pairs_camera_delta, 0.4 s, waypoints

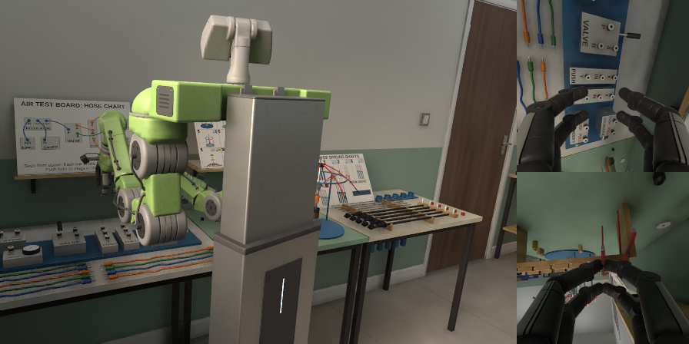R -184 110 1752, 68 43 59, -51 -29 81, 0, tips 18 -6 146, 18 8 146, -18 4 145, -18 -6 145. L -526 53 1388, -28 82 50, -50 -57 65, 40, tips 18 28 147, 18 -28 146, -18 -28 147, -18 28 146. Base. Camera 639, 7 -97 -22

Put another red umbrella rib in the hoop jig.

R: position x=+21 y=-2 z=-31 rotation rx=-0.1 ry=+0.3 rz=-0.2 thumb thumb_x=+0 thumb_y=+14 thumb_z=-8 index index_x=+0 index_y=-21 index_z=-11 middle middle_x=+0 middle_y=-20 middle_z=-12 ring ring_x=+0 ring_y=+20 ring_z=-11 | L: position x=+0 y=+0 z=+0 rotation rx=+0.0 ry=+0.3 rz=+0.3 thumb thumb_x=+0 thumb_y=+0 thumb_z=+0 index index_x=+0 index_y=+0 index_z=+0 middle middle_x=+0 middle_y=+0 middle_z=+0 ring ring_x=+0 ring_y=+0 ring_z=+0 | base forward=+0 left=+0 turn_left=+0.0
